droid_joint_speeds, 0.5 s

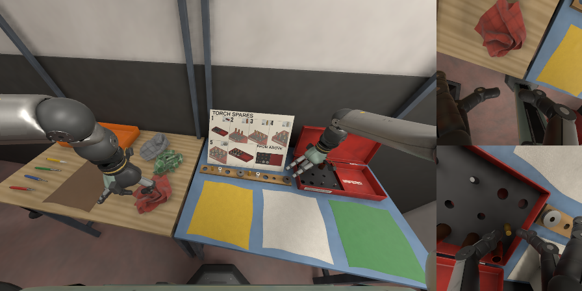R joints 95 52 -119 69 -66 19 -1, 576 -441 54, -2 12 -99, -36 93 12, 23, tips 0 -21 145, 23 102 129, 0 19 146, -23 102 129. L joints 136 57 -129 140 -73 16 -97, 366 268 212, 0 1 -100, 10 -100 -1, 28, tips 0 24 129, 23 -102 129, 0 -22 130, -23 -103 129. Torso joints 790. Base. Head 0 45. Camera 137 -1 669, 70 0 -71, 0 -100 0

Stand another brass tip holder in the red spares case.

[0.18, -0.01, 0.00, 0.24, -0.12, -0.01, 0.09, 0.82, 0.000, 0.000, 0.000, 0.000, 0.000, 0.000, 0.000, 0.000, 0.000, 0.000, 0.000, 0.000, 0.00, 0.00, 0.00, 0.00, 0.00, 0.00, 0.00, 0.78, 0.000, 0.000, 0.000, 0.000, 0.000, 0.000, 0.000, 0.000, 0.000, 0.000, 0.000, 0.000, -0.001, 0.000, 0.000, 0.000, 0.00, 0.00]
